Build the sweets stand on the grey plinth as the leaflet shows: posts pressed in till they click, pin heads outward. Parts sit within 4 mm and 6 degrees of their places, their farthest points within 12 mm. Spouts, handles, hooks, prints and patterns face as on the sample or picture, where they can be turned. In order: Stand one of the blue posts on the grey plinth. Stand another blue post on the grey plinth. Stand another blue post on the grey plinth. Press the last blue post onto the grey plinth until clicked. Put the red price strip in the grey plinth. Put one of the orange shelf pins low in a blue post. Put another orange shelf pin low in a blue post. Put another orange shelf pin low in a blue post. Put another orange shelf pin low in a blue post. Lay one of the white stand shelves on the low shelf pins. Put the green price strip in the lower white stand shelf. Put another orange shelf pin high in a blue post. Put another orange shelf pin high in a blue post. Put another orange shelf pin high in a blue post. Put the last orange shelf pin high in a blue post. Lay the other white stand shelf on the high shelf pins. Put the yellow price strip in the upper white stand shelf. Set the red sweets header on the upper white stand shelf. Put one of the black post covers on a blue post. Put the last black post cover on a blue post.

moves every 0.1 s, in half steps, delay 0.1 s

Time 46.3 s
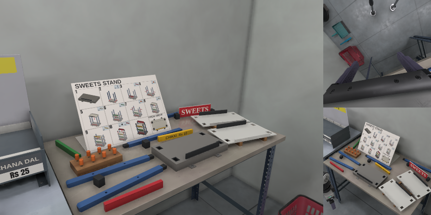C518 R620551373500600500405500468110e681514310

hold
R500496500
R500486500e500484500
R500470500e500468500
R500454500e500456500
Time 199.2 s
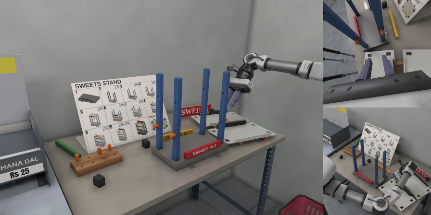C518 R577577495453582467452507587030e659531443

R514520558520506467500
R520526550520506467500
R530534541520508467500
R534538532522508469500
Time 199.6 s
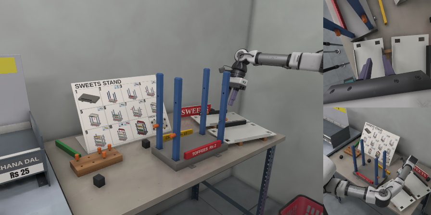C518 R580580507473594480457507590030e652523448

R535544521522508469500
R533548514521506471500
R528554511516504477500
R521556507511502487500
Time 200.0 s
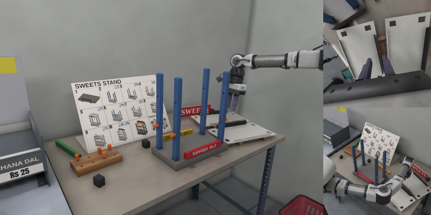C518 R586588512491599494463503593030e651519449

R511548503505502495500
R506532500
R502516499
R500508500
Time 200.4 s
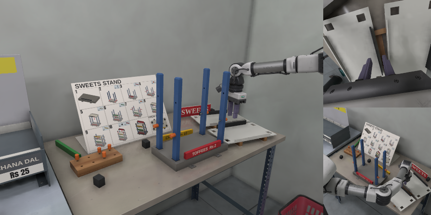C518 R590598513500600500465500594030e651522449

hold
hold
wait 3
R500512500
R502526501499500498500
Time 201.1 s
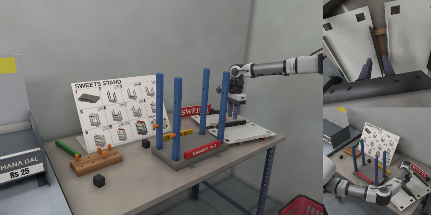C518 R590599513500600500465500594030e651523449

R502536501
R502536501
R501532502
R500526500
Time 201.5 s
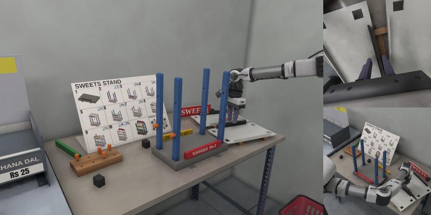C518 R590605513500600500465500594030e649525449

R500520500
R500514500
hold
hold
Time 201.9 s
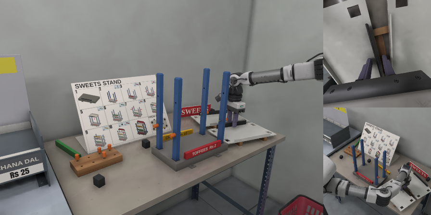C518 R590610513500600500465500594030e649528449

R500500500502500499470
hold
hold
hold
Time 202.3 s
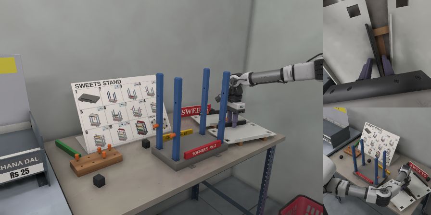C518 R590610513501600500465500594029e649528449

hold
hold
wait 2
R500478500
R502454499
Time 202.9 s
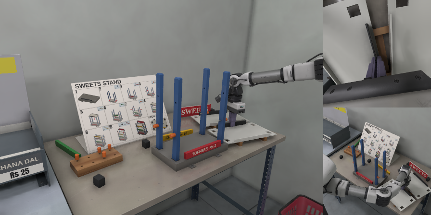C518 R590610513501600501465500593003e649528449

R507424504
R511408509
R514392513
R516386512
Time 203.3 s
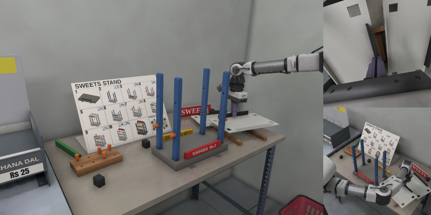C518 R592594515500600501465499594003e651521449

R518382512
R515382510
R515382508
R512384507
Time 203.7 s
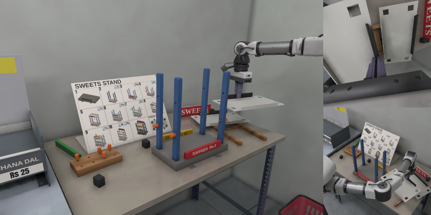C518 R595571517500600501465499594003e653509448

R511384503498506501500
R508388500498514501500
R507404496500526500500
R502422493500534500500
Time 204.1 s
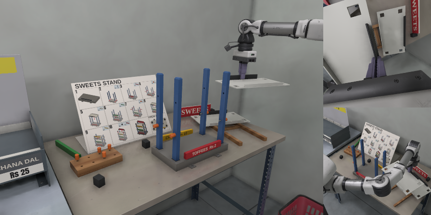C518 R597548517500600500471500596003e652497446

R502438491500540500500
R499444490498540501500
R498450484498540501500
R495452481500540500500
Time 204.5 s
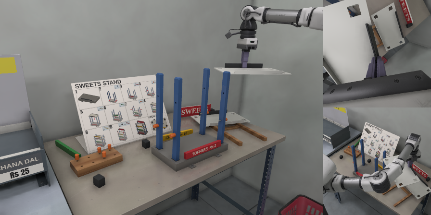C518 R597535515499600500498500600003e652490445

R491456475499540498500
R488458472498540499500
R482464466498540501500
R481470462498540501500
